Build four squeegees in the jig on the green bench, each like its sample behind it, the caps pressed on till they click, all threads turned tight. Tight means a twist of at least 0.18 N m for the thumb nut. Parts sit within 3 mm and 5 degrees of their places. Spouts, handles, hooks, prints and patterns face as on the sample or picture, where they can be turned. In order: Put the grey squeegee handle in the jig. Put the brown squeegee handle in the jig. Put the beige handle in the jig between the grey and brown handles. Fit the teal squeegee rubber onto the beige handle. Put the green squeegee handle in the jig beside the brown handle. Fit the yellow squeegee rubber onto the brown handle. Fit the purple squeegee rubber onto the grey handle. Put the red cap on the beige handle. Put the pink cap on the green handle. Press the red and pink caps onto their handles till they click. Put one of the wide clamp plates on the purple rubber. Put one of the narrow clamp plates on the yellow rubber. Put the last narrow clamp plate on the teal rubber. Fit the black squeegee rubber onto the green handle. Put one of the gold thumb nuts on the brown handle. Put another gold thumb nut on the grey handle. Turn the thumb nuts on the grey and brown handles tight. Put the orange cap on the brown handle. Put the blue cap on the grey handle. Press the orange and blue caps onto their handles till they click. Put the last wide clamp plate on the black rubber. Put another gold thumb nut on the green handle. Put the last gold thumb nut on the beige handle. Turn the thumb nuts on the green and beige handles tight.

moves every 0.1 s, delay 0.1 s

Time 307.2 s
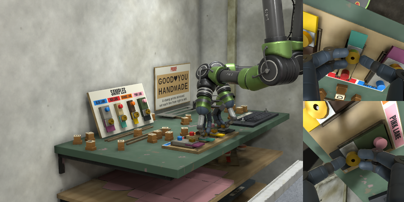C509 R580593696497600504449495586021t500478629i512515630m488516631e658527708 L554593659501600505466505406018t500518630i512483631m488483630e608525603

R501502499500529500500t500509496i500497498m500496497 L501503500500529499500t500497497
R500502499500553500500i500496498 L500503500500553500500t500495498i500504499m500504499
R500502499500570500500t500503499i500499499m500497499 L501503500500570500500t500495498m500504499
R500501500500577500500t500503499i500499500m500496499 L501502500500577500500t500495498m500505499
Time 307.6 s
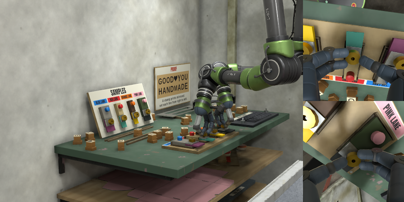C509 R580594696499600506480494598017t500481627i512515629m488516629e661527708 L554593659503600504437506423017t500518628i512484630m488483630e609525601

R500501500499580501500t500504499i500498500m500495499 L501502500499580500500t500494498i500505499
R500501500499578501500t500506498i500497499m500494498 L500502500499579501500i500505498
R500500500499572502500t500506497i500496498 L500502500500572502500t500493497m500506498
R499500500499565502500 L500502499501565501500t500492497
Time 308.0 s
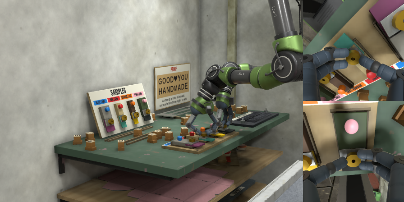C509 R580594696504600505562493578017t500481628i512515629m488516629e672527708 L554593660507600499400507498017t500518628i512484630m488484630e616522592

R499499499499552502500t500503499i500498499m500496499 L500501499501552502500t500496498i500503499m500503499
R499498499500533502500t500501500i500499500m500499500 L499499500501534502500t500499500i500501500m500501500
R499497499500508502500t500498500i500501500m500501500 L500498499501509502500t500502500i500499500m500499500
R500497499500481501500t500498500i500502500m500502500 L500498499501482501500t500503500i500497500m500497500
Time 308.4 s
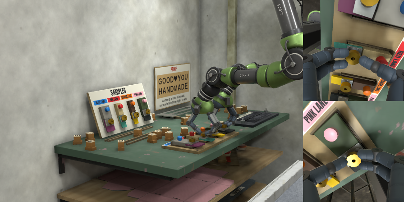C509 R580594696505600502593495535018t500481628i512515630m488517630e678526710 L554593660505600497413506549018t500518628i512484630m488483630e623520590

R500498499500461500500t500498500 L500499499501461500500
R500499499500445500500 L500499499500445500500
R500499499500433500500 L499499500500433501500
R500499499500425500500 L499499500500426502500
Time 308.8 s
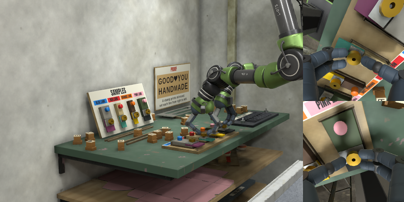C509 R580593696504600504571494571022t500479628i512517629m488518630e676526709 L554593659506600499401507510023t500521628i512482630m488481630e620520590

R500499500499422501500t500501500 L499499501500422502500
R500499500499420500500i500503500m500502500 L500499501500421501500i500498500m500499500
R500499500499420500500t500499502i500501501m500500501 L500499500500420501500t500501501i500501500m500500501
R501499499499436499500t500499501 L501499500499436500500t500497501i500505500m500504500
